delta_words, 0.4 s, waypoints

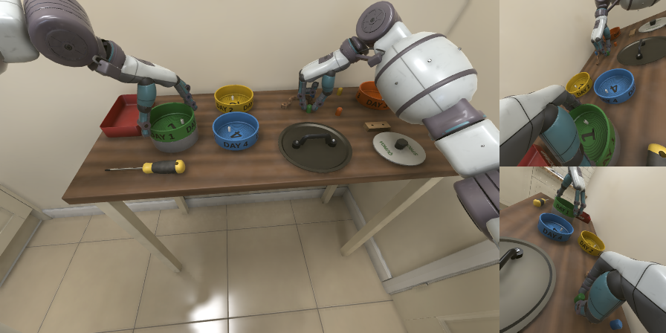R 196 370 584, 0 100 1, -96 -1 28, 4, tips 21 38 153, 24 71 155, 9 55 82. L -215 323 452, -1 100 0, -59 -1 -81, 119, tips 22 18 150, 30 -134 152, 6 -130 154. Base. Camera 397, 0 76 65, 100 0 0

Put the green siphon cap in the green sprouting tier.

R left 24 up 37 near 7 cw 3 close 4t501504499i501495499m500500500 L up 1 tipaway 0t500502498i500495498m500498499 B500500500
